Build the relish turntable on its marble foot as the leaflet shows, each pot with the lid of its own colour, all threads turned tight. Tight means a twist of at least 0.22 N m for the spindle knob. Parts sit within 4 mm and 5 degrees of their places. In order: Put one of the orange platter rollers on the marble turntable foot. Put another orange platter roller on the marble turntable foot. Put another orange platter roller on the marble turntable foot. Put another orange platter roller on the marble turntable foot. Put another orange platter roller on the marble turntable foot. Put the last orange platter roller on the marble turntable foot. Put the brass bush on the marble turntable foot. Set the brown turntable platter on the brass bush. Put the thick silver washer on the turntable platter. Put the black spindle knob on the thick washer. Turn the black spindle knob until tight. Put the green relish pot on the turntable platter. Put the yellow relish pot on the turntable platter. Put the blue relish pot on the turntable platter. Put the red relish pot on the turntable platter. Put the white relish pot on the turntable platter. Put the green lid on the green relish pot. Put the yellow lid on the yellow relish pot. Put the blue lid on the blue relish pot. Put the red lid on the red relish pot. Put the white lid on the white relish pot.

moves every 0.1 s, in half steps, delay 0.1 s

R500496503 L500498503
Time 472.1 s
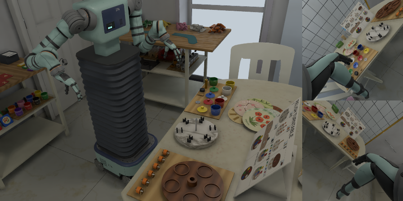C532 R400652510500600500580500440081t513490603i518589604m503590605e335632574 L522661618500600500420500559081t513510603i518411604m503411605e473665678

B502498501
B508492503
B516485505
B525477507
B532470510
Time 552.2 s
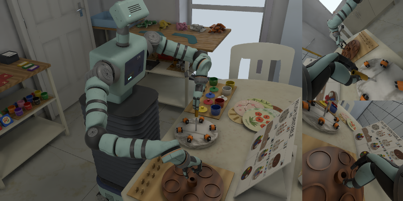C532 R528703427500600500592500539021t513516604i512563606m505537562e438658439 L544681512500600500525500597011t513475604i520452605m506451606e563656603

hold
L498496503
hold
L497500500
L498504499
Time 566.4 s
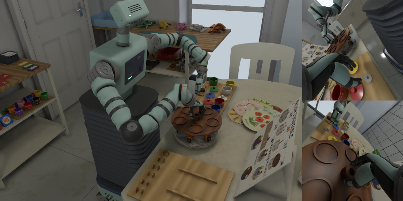C532 R544694511502600499588499548030t513518604i521561605m505560605e470664452 L558702584500600500525500597032t512483604i520439605m505439605e537649672

R496504499500498500500
R497510500
R497506500
hold
hold
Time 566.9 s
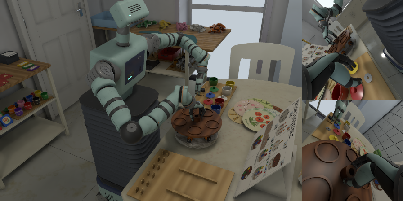C532 R544696511502600499587499549030t514518604i519561605m505559605e469665452 L558702584500600500525500597032t512483604i520439605m505439605e537649672

R498506499502498501500
R500518500502498504500
R500522500502498504500t502529489i499482494
R497520500
R497516500
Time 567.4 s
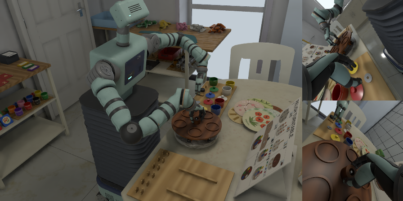C532 R545700511500600500587500550030t514518604i519561605m505559605e469667453 L558702584500600500525500597032t512483604i520439605m505439605e537649672

R497510500
R497504500
R497502500
hold
hold
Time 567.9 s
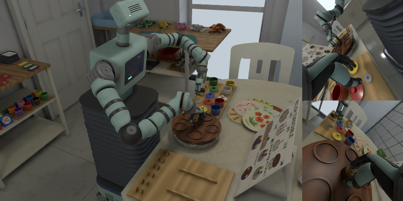C532 R545704511500600500586500550030t514518604i520560605m505559605e468669454 L558702584500600500525500597032t512483604i520439605m505439605e537649672

Li500500501
Lt500503501i499496502m500503498
Lt500511501i497487502m499514489
Lt500520500i495479500m499524473
Lt500523498i494479497m500520466
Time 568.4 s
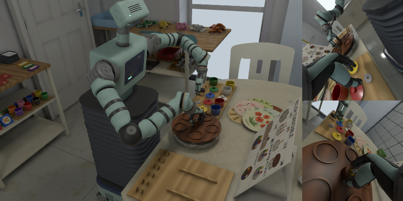C532 R545704511500600500586500550030t514518604i520560605m505559605e468669454 L558702584500600500525500597036t512487605i519433607m505444601e537649672

Lt501517498i496486497m501510471
Lm501502484
Li499496499
Lm500500498
Lt500501500m500500499
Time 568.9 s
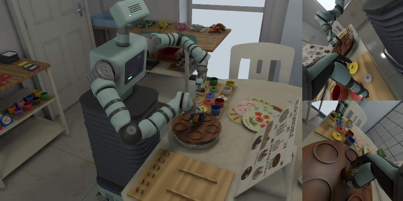C532 R545704511500600500586500550030t514518604i520560605m505559605e468669454 L558702584500600500525500597060t513510603i513411604m505464563e537649672

Rt501522494i498487497m500491497 L497498500t500498501i500503501
Rt500506499i499496499m500497499 L497506500t500492501i500507500
Rt500499500i500501500m500501500 L498512499t500489497i500512493
Rt500499500i500501500m500501500 L498514499t500488491i500512489
Rt500499500i500502500m500502500 L497514500t500489487i500510487
Rt500499500i500502500m500502500 L497514500t500490489i500508492
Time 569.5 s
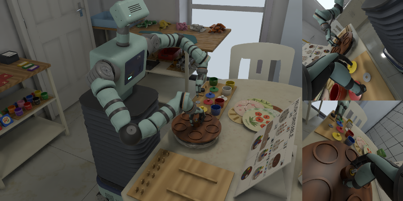C532 R545704511500600500586500550034t514515604i521562605m505561605e468669454 L558705584500600500525500597041t513498601i513426599m505464563e537651671

R497494498t500494500i500506500m500507500 L497514500t499495494i499503496
R498484499t500490500i500510500m500510500 L498516499t499497497i500503499
R496470499t499493500i500507500 L498516499t500498499
R494450495 L497514500t500498500i500504500m500500499
R486436485 L496514499t500498500i500501500m500500499
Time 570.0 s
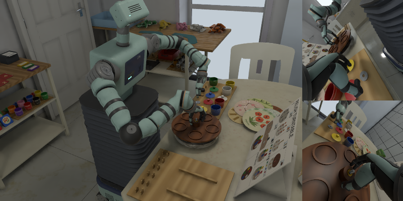C532 R544701511500600500586500550051t513507605i521571605m505570605e468667453 L559710584500600500525500597027t513489590i513434591m505464563e536655671

R470434463i499500500e477464468 L496514499t500498500i500502500
R453442443t500501500 L497514500i500499500m500500501
R441452429 L497514500
R436462421 L497512498
R435468420
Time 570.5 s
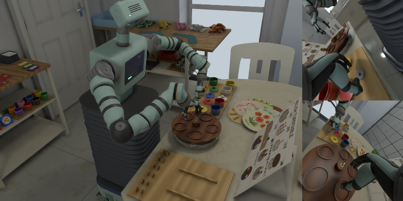C532 R535685500500600500586500550052t513507605i520572605m505572605e459657443 L558715584500600500525500597024t513486590i513435591m505464563e535658670

R435470420
R435470420e405460477 L499496502
R435472420e406458486
R435472420e408452494
R436472421
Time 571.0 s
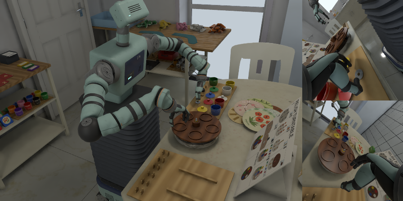C532 R518677478500600500586500550052t513507605i520572605m505572605e432645435 L558716584500600500525500597024t513486590i513435591m505464563e535659670

R440478423
R444490431
R461506452
R479516475
R490512490
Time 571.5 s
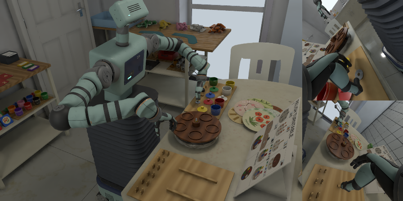C532 R504673460500600500586500550052t513507605i520572605m505572605e412632437 L558716584500600500525500597024t513486590i513435591m505464563e535659670

hold
L499498502
hold
L499500502
L497512500
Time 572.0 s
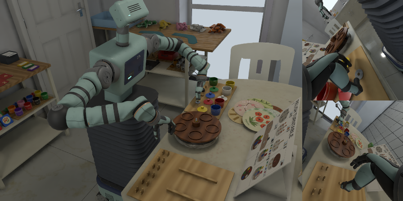C532 R502676458500600500586500550052t513507605i520572605m505572605e411632438 L558716584500600500525500597024t513486590i513435591m505464563e535659670

L497522500
L499520502
L499516502
L499514502
L497510500
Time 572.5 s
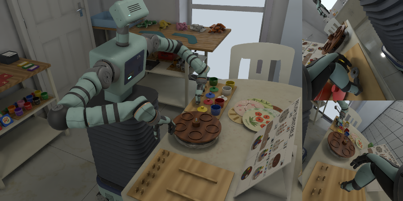C532 R502676458500600500586500550052t513507605i520572605m505572605e411632438 L558722584500600500525500597024t513486590i513435591m505464563e534662669

hold
hold
Lt501498500i500503501
Lt501496500i500504501
hold
Lt501497500i501504500
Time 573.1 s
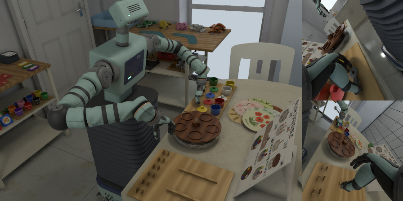C532 R502676458500600500586500550052t513507605i520572605m505572605e411632438 L558722583500600500525500597021t513484590i514438591m505464563e534663669

Li500505500
Lt500498500
Lt500497500i500504501
Lt500497500i500504501
Lt500499501i500500501
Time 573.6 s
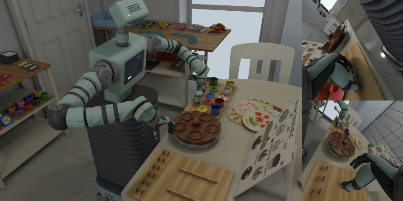C532 R502676458500600500586500550052t513507605i520572605m505572605e411632438 L558722584500600500525500597015t514481590i514442591m505464563e534663669

Lt500499500i500501500m500500499
L500500503t500498499i500503499m500500497
L500492503
L498480499t500497499i500505499m500500497
L496458485t500497499m500500497
L492444467i501505499e523490485
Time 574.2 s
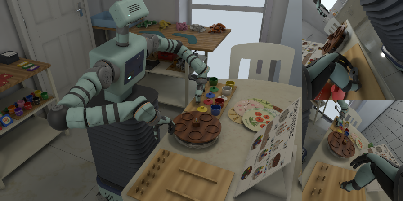C532 R502676458500600500586500550052t513507605i520572605m505572605e411632438 L558721583500600500525500597013t514479590i514443591m505464560e534662669

L485442439m500500497e536504464
L483448415e549516444
L481456404e552524426
L479462400m500499498
L479464400
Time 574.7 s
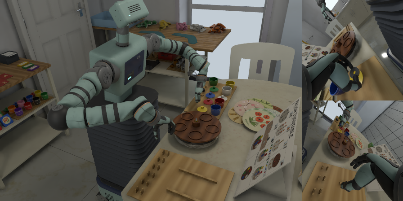C532 R502676458500600500586500550052t513507605i520572605m505572605e411632438 L555707565500600500525500597013t514479591i515444592m505463556e545663657

L479466400
L479466400
L479466400
L479466400e524506393
L478468402
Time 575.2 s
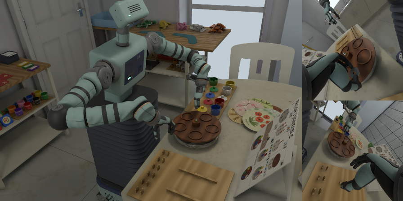C532 R502676458500600500586500550052t513507605i520572605m505572605e411632438 L549698537500600500525500597014t514479591i515443592m505462554e556666630

L480474406498500499500
L483484415
L487504443
L494516471
L499512492
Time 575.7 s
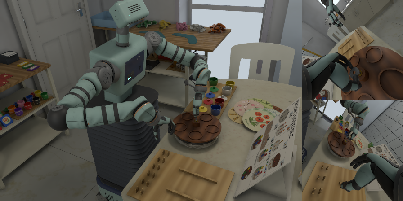C532 R502676457500600500586500550052t513507605i520572605m505572605e411632438 L544694513500600501525499597014t514479591i515443592m505462554e559666606

hold
hold
hold
hold
hold
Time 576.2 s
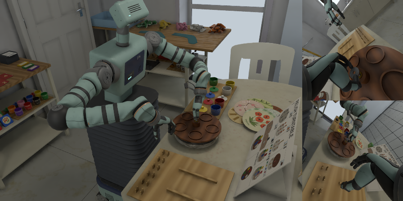C532 R502676458500600500586500550052t513507605i520572605m505572605e410632438 L544696511500600500525500597014t514479591i515443592m505462554e558667604

hold
hold
L502496504503500510500
L503498502507500520500
L503500502508500523500
L502502501506500522500
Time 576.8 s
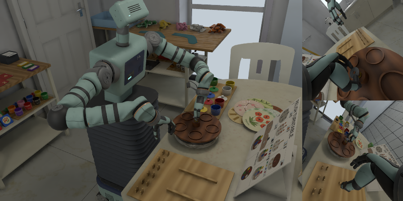C532 R502676458500600500586500550052t513507605i520572605m505572605e410632438 L544696512491599504525499597014t514479591i515443592m505462554e558666604

L502506501505500514500
L500510503
L498506503
hold
hold
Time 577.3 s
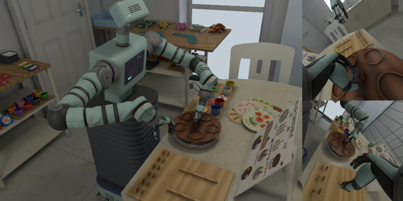C532 R502676458500600500586500550052t513507605i520572605m505572605e410632438 L544699512482598507525498597014t514479591i515443592m505462554e558667603

hold
L499504502
L499512502
L499512502
L500510503
hold
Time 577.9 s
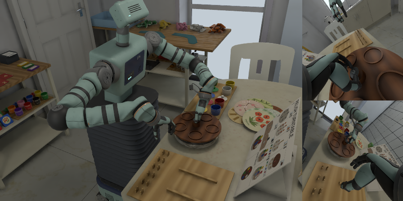C532 R502676458500600500586500550052t513507605i520572605m505572605e410632438 L544701511482598507525498597014t514479591i515443592m505462554e557668603

hold
L499500504500498500500t500498499i500504498
Lt500499500i500501500
L500500503500496500500t500501500i500499500
L500496503t500502500
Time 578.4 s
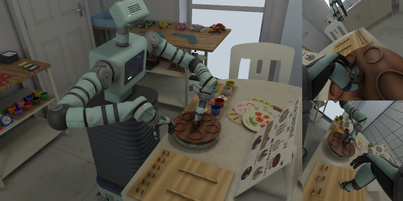C532 R502676458500600500586500550052t513507605i520572605m505572605e411632438 L544702512482598506525498597014t514479591i514443592m505462554e557669603

L498486503t500503500i500498500
L499474504t500503500i500497500
L502458514500496500500t499504500i499494500m500501504
L505448531498492499500m500501506e513482527
L513458559498488496500m500501506
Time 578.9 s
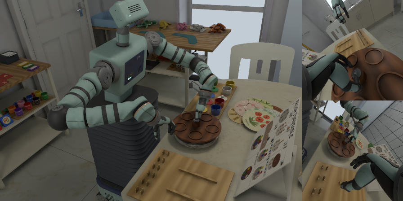C532 R502676458500600500586500550052t513507605i520572605m505572605e410632438 L545697513482598506522498598019t514483591i514440592m505463555e558666604

L520476587498484496500m500500504
L523490601500480497500
L523500604500480497500
L523504604501480496500m500500501e478494608
L523506604501480496500
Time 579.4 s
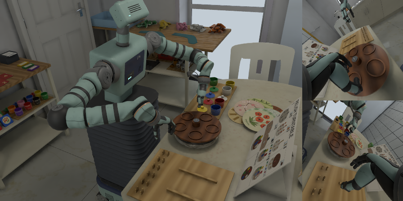C532 R502676458500600500586500550052t513507605i520572605m505572605e410632438 L550691535485599501506499600022t513485591i514436592m505464562e559663629

L524506602501480496500
L523504604501480496500
L523504604501480496500
L523506601501480496500e445456591
L523506601502480494500e440448585
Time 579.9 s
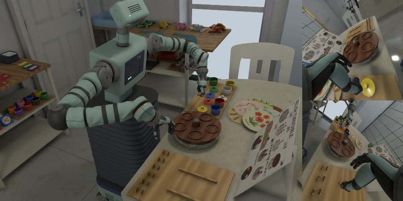C532 R502676458500600500586500550052t513507605i520572605m505572605e411632438 L557693563490600499486500599022t513485591i514436592m505464562e548655659

L523506601504480495500e439438577
L523504601502480497500e438432564
L524504602501480496500e437424555
L521506603502480494500e436438547
L521508600504480495500e432478542
